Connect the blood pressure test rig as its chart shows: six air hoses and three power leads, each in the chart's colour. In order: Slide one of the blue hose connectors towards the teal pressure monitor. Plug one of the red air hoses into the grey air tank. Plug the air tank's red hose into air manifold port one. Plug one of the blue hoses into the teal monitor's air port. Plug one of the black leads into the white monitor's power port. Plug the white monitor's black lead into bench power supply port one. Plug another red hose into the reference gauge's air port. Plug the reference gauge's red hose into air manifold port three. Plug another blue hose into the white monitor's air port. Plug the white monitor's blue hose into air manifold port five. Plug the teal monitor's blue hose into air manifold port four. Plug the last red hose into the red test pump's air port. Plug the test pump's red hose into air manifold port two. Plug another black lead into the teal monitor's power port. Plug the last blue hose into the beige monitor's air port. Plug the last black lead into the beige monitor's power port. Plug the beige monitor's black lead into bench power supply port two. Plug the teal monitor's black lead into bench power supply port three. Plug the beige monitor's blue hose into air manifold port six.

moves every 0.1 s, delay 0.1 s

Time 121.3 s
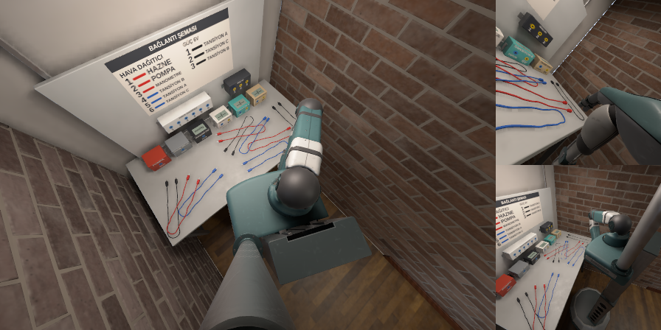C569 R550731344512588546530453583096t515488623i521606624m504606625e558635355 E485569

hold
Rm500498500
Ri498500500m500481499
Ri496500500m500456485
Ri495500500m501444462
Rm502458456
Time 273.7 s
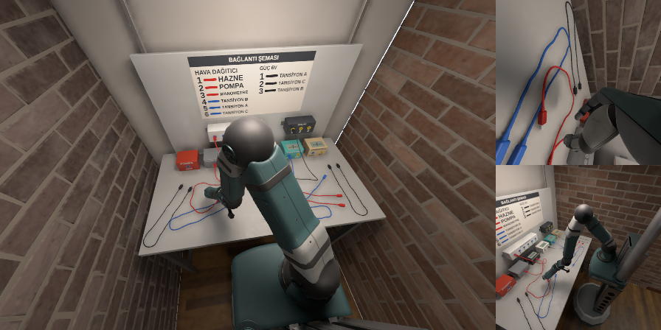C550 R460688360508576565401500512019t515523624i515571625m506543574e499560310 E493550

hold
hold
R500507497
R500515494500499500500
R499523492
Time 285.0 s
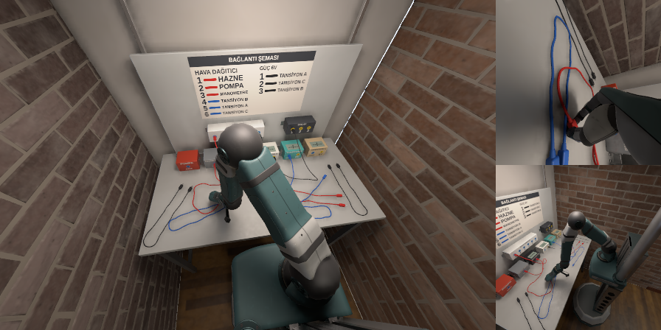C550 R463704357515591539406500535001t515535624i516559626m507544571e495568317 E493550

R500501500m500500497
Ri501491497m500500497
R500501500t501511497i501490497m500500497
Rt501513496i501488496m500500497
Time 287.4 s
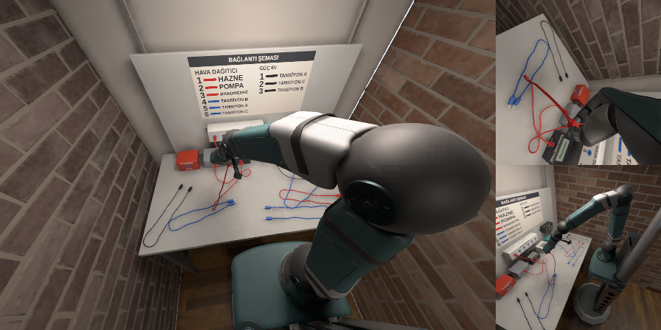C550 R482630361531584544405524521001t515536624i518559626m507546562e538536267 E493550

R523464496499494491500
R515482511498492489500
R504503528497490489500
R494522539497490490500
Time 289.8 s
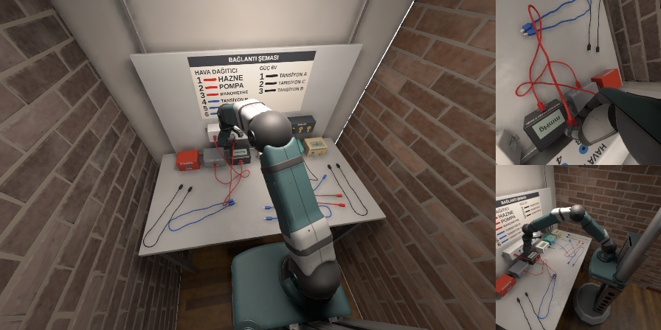C550 R479657418543574551420557484002t520535624i516559626m507546562e512566325 E493550

hold
hold
Rt498510497i502488496
hold
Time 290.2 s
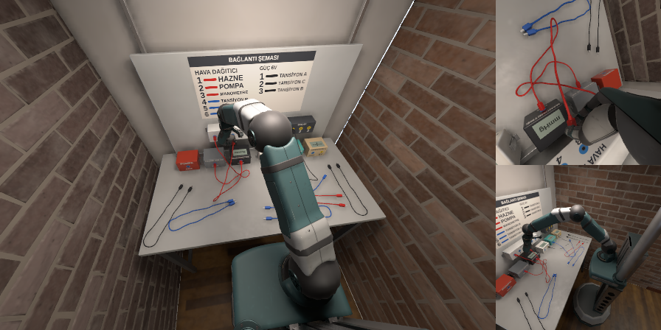C550 R479657418543574551420557484002t520536624i516559626m507546562e512566325 E493550

hold
hold
hold
hold
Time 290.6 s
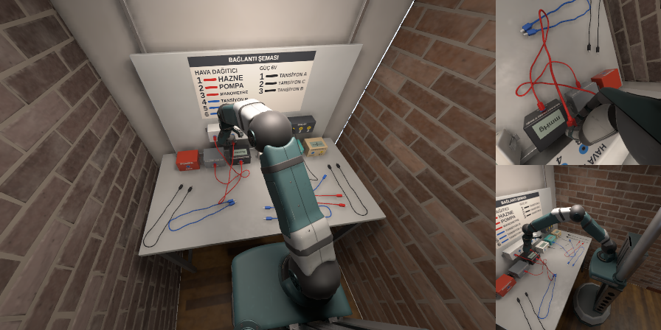C550 R479657418543574551420557484002t518535624i516559626m507546562e512566325 E493550

R500499501498498499500
R500499503496496497500
R499500506494494495500t499511496
R499500508493492494500
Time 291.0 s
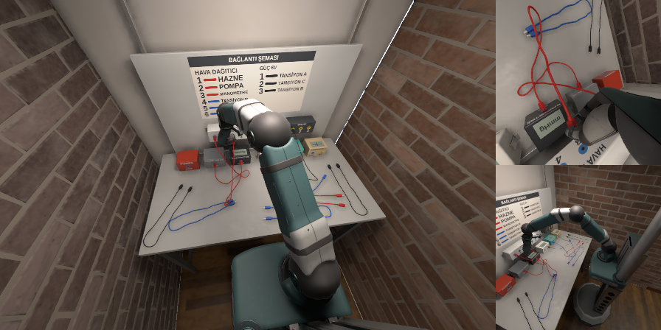C550 R479657419543575550422559478002t518535624i516559626m507546562e511569328 E493550

R499499510492491494500
R499499511493492495500t499512496i503486495
R499500510495494497500i502486495
R500500508497497498500t499510497i502488496
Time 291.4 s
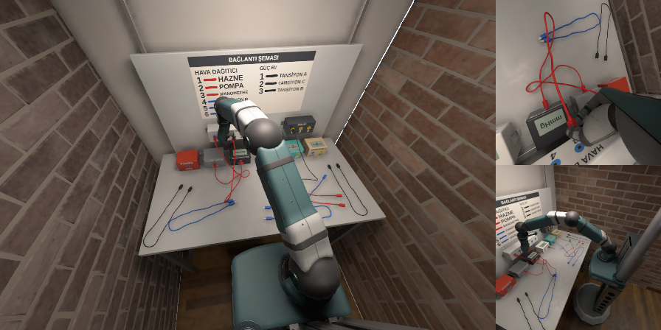C550 R478656423543577547431562463002t517535624i516559626m507546562e508579333 E493550

R500500504
hold
hold
hold
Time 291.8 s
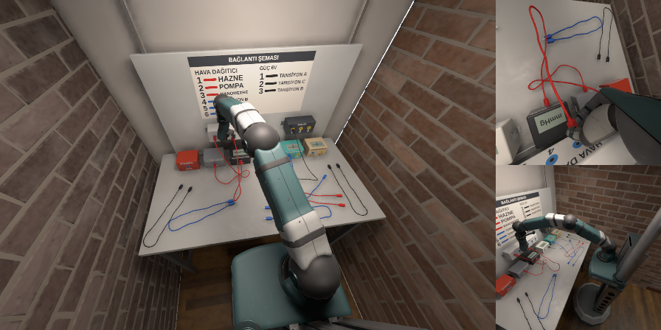C550 R478657425544577547432562461002t516535624i516559626m507546562e508581335 E493550

hold
hold
hold
hold
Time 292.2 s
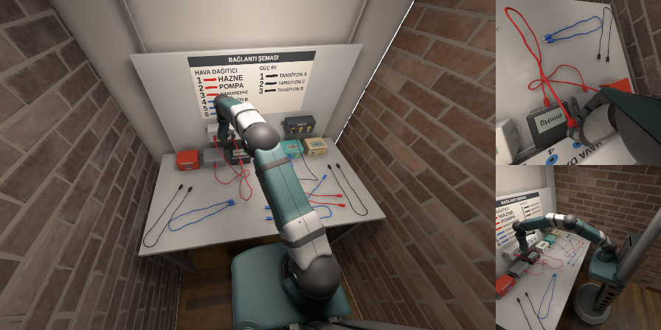C550 R478657425544577547432562461002t516535624i516559626m507546562e508581335 E493550

hold
hold
R502499501
R503498502
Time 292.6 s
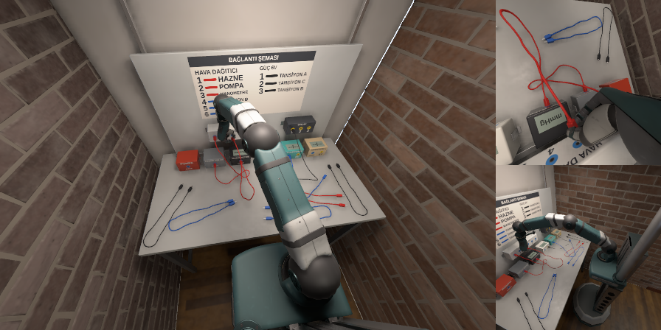C550 R478657425544577547432562461002t516535624i516559626m507546562e508581335 E493550

R503498503
R502499503500501500500
R501499503
R501499503
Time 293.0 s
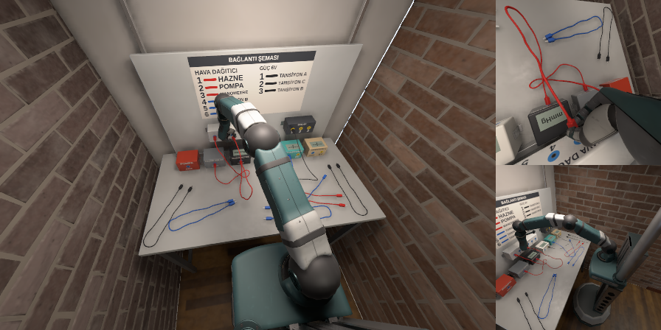C550 R479656426544577546432562461002t516535624i516559626m507546562e508582335 E493550

R500499503
R500499503
R499501502501501500500
R499502502502503501500
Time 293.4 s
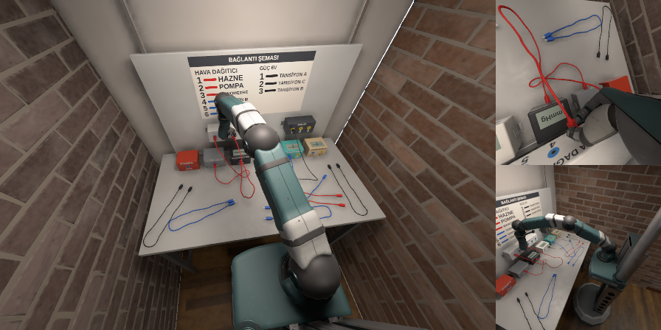C550 R479656427544577546432562462002t516535624i516559626m507546562e508583336 E493550

R498502502505508504500
R497501502508512506500
R498501502511508507500
R499501502513500505500t500512496i502487495
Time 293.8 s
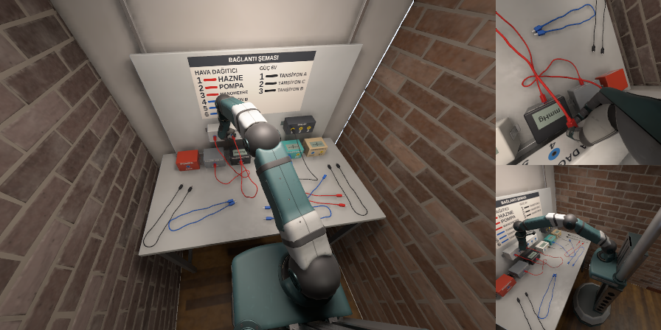C550 R478656428545576547424560476002t516535624i516559626m507546562e509577333 E493550

R501500501513494503500t499515495i502484494
R501500501511493502500t500517494i503482493
R500500502507495501500t500520493i503480492
Rt501522491i503478490
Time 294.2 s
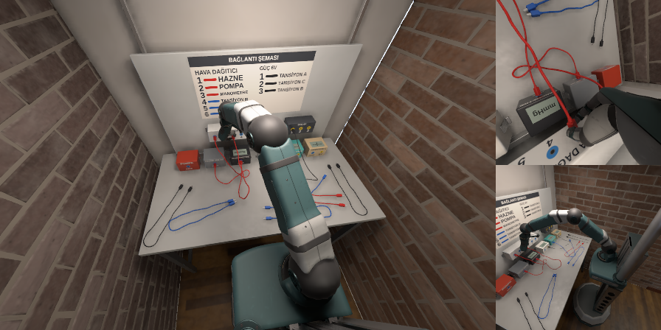C550 R478657428538569562422560481002t516535624i517558625m507546562e512570329 E493550

Rt502524490i503476489
hold
hold
R498499501
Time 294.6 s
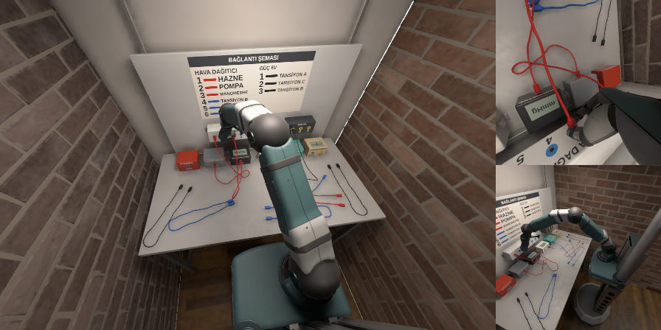C550 R478657428537568563423560481001t516536624i516558625m507546562e512569328 E493550

R499499502
hold
R501499502
hold
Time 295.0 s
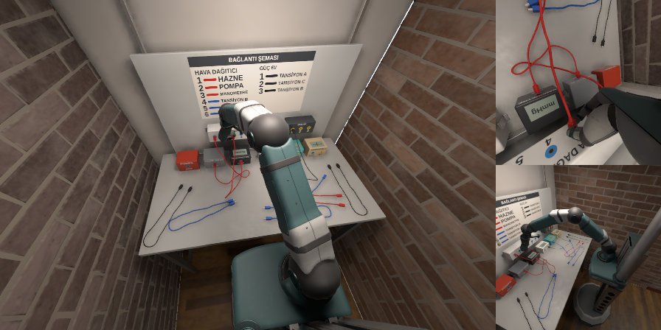C550 R478657428537568563423560481001t516536624i516558625m507546562e512570328 E493550

hold
hold
hold
hold
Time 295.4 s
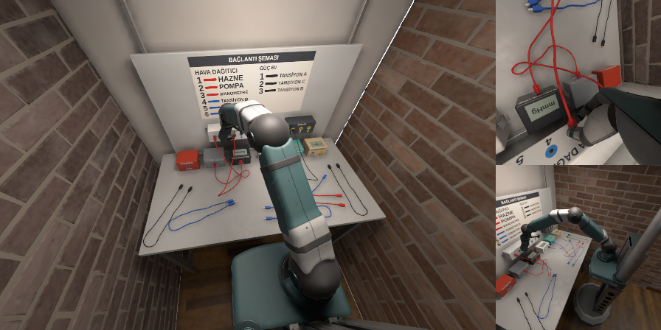C550 R478657428537568563423560481001t516536624i516558625m507546562e512569328 E493550

R500499504499502501500t503528487i506472486m500499501
R501498506497505501500t504536481i508464479
R501497508t504537480i508463478
R502497510
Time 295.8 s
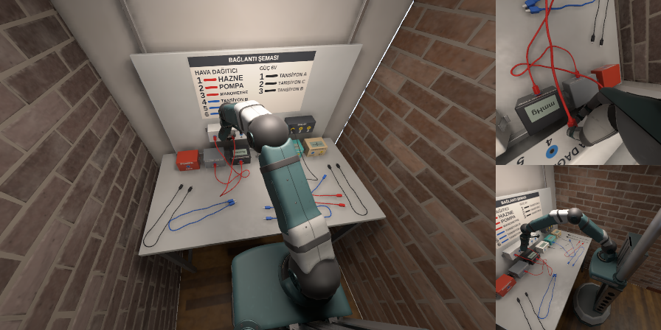C550 R478656429540570559422559482000t516537624i516558625m507545563e511571330 E493550

R503498511
R502498512501500500500t504536480
R502498512
R502498511
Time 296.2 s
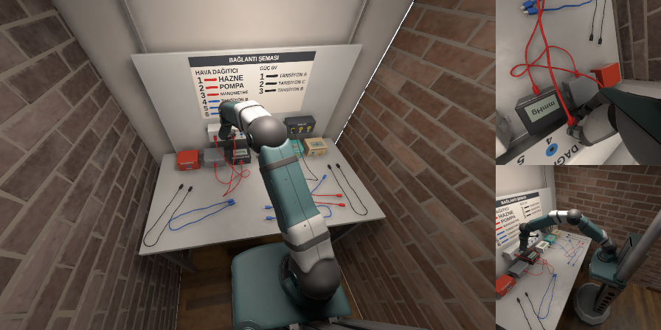C550 R478656431540570559422560482000t518538623i516560626m507545563e511573332 E493550

R503498508
hold
R502499504
R500500501
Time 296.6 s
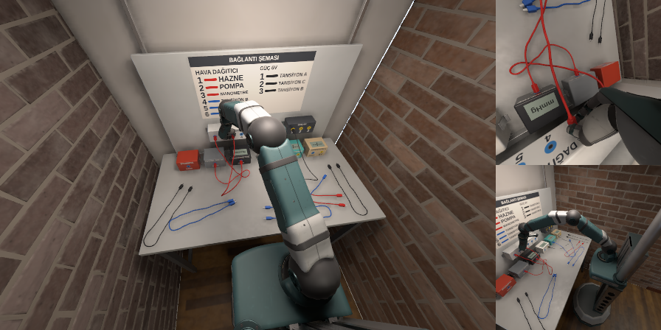C550 R478656431540570559422560482000t519539623i516560626m507545563e511573331 E493550

R499501499501500501500
R500500497
R499500497
Rt503532484i507464481
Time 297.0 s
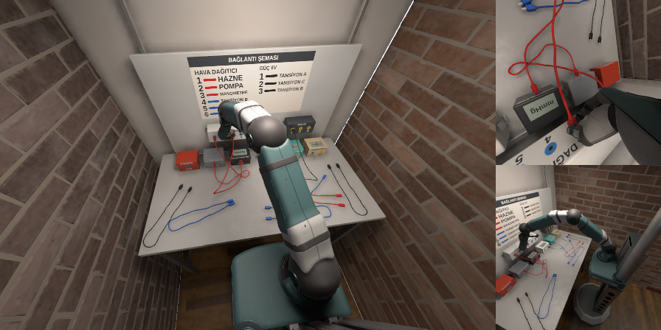C550 R477656430539570560421559483000t517538623i516560626m507545563e511572330 E493550

Rt503535481i508462478
R499500498
Rt504536480
hold
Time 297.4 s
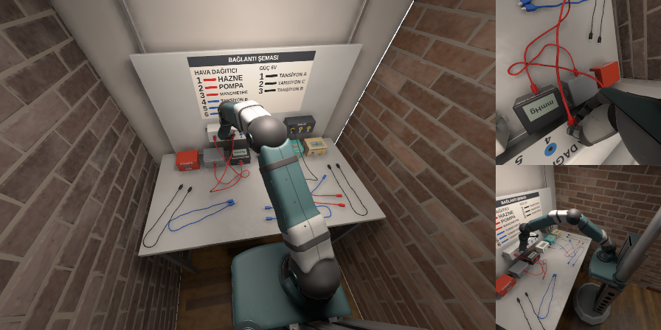C550 R477656430539570560421559483000t517538623i516560626m507545563e511572330 E493550

hold
hold
hold
R499500498
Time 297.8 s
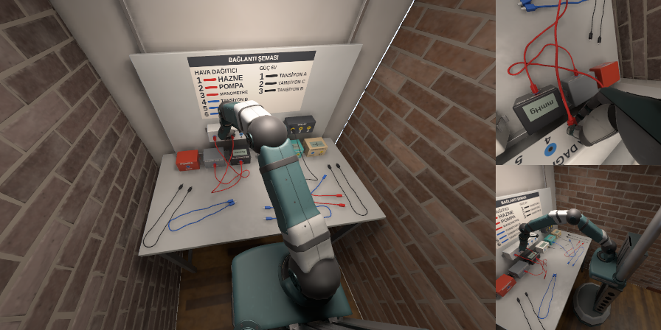C550 R477656430539570560421559483000t518538623i516560626m507545563e511572330 E493550

hold
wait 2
R500500498t502521491i504477491
Rt500502499i500498499
Rt500498500i499502500
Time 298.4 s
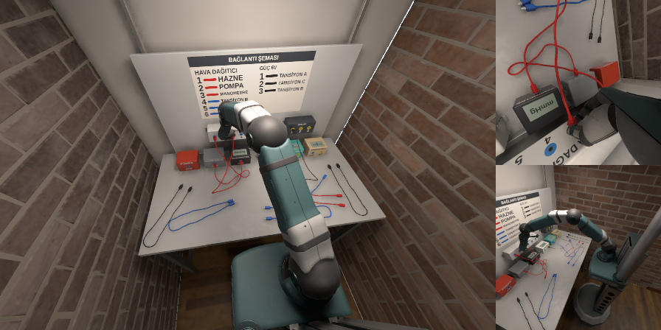C550 R478656430539570560421559483000t518538623i518560626m507545563e511572330 E493550

Rt499496500i498503500
Rt500490500i499508499m500500502
Rt499483500i500514499m500500504
Rt498486500i499510499m500499504
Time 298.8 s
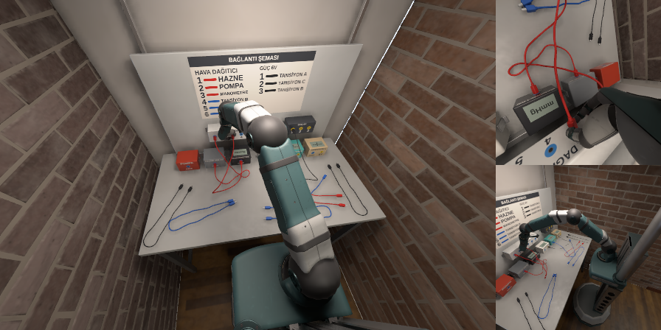C550 R477657430539570560421559483010t517530624i515566625m507545564e511572330 E493550

Rt498493500i500505500m499499508
Rm499499507
Rt499500501
hold
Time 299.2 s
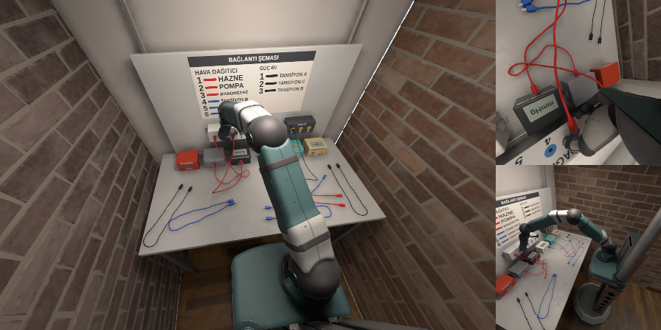C550 R477657430539570560421559483023t515520624i515574625m506543572e511572330 E493550

Rm500500501
R499497496
R496491487500499500500
R496487473500497500500
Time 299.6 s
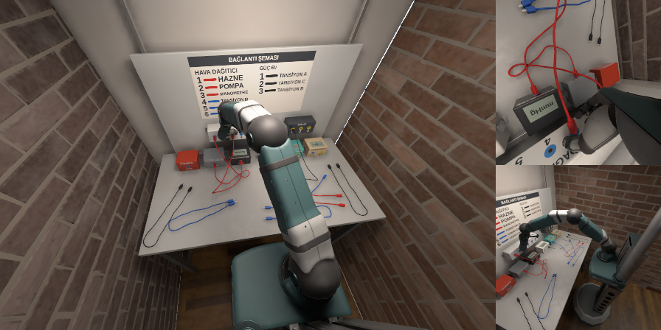C550 R477655427539570560421559482023t515520625i515574625m506543574e511570328 E493550

R498486458500496500500
R500491447498495499500
R501499441496494497500
R498507441491490493500
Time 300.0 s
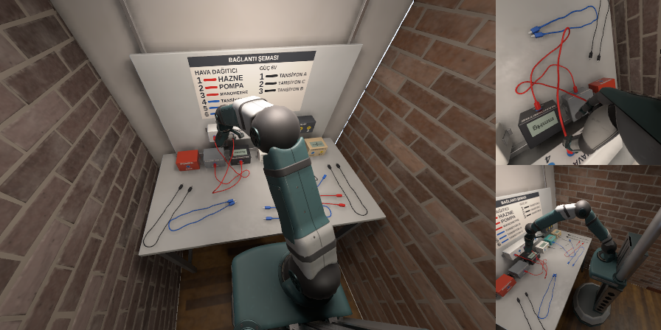C550 R476652407535570562424560475023t515520625i515574625m506543574e514556314 E493550

R492514444484485488500
R485519449478480484500
R482521455474478482500
R482520458473478481500
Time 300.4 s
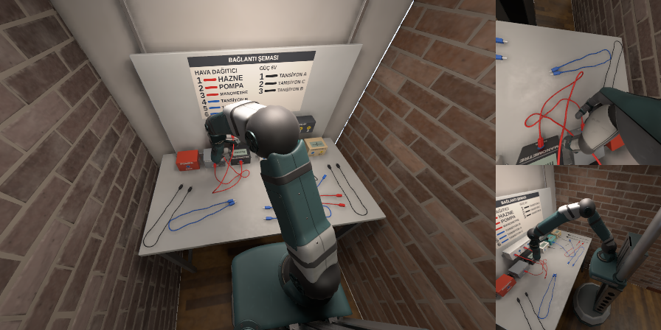C550 R471659384536579550449561440023t515520625i515574625m506543574e508557313 E493550

R484520459473477482500
R485521459472477483500
R487523460472478483500
R488528462471479484500
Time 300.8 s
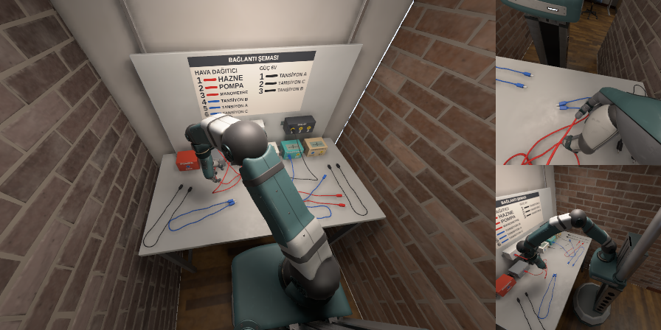C550 R465668366543585530488539409023t515520625i515574625m506543574e494570318 E493550

R489536466471480484500
R491543474474484486500
R494547487482490491500
R497542497490495495500
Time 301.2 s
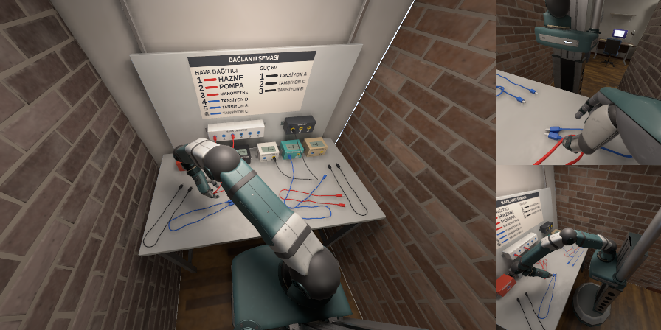C550 R461684354554583511514504401023t515520625i515574625m506543574e481595323 E493550

R500531502496499498500
R501518503
R501508501
hold
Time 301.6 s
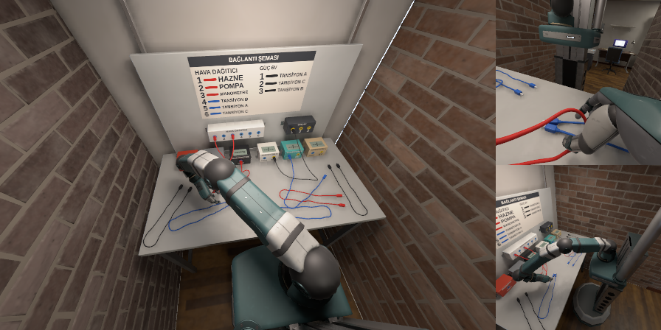C550 R461693355555583509515500401023t515520625i515574625m506543574e479605325 E493550

R500500500
hold
hold
hold
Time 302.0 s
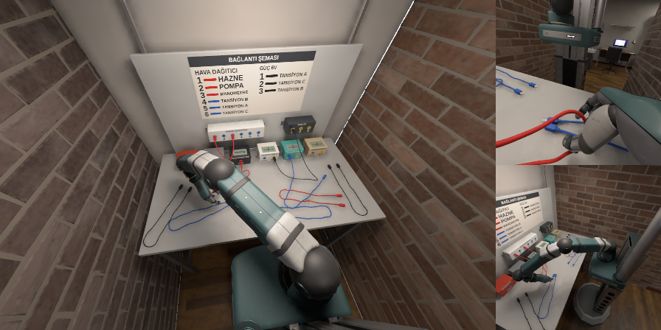C550 R461694355555583509515500401023t515520625i515574625m506543574e479605325 E493550

R496494501501499501500
R492487501502499502500
R488480501504498504500
R486475502506498507500
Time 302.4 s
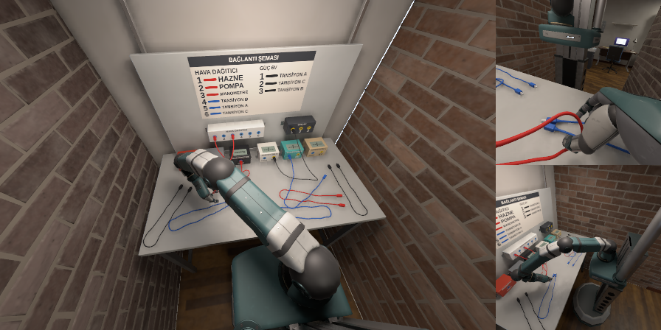C550 R458689355553584512517504401023t515520625i515574625m506543574e479601323 E493550

R486469502508498509500
R488467501510498511500
R491465499511498513500
R495465497512499513500
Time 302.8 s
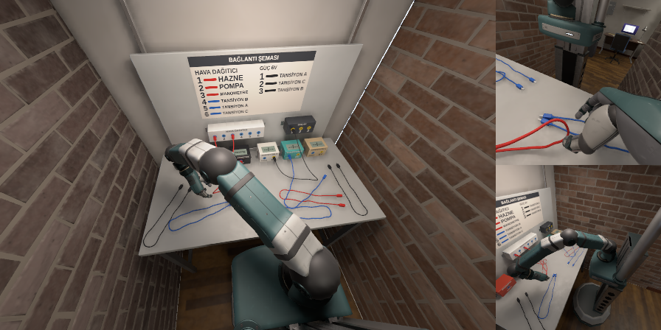C550 R452675356538589526518521404023t515520625i515574625m506543574e482583317 E493550

R499467496511499513500
R502472495510499512500
R503480496508500509500
R503487497505500506500
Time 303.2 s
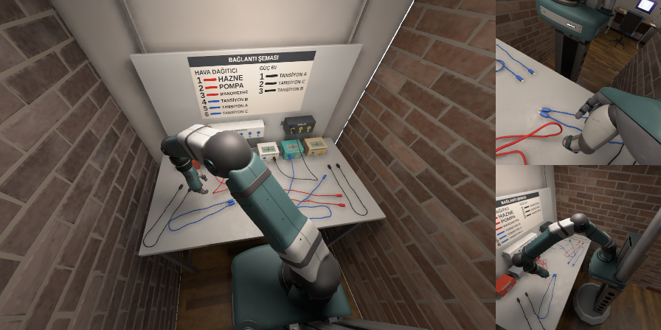C550 R451664354523589540514538409023t515520625i515574625m506543574e490565308 E493550

R502494499
hold
R501500500500500500500
hold
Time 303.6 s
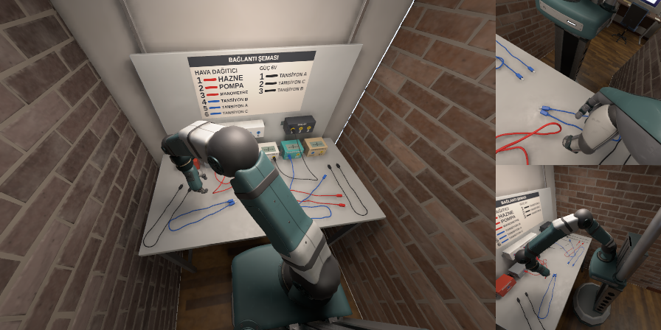C550 R452662354520589542513540409023t515520625i515574625m506543574e492562307 E493550

hold
R502498498503506501500
R505496495507514502500
R510495490511522503500
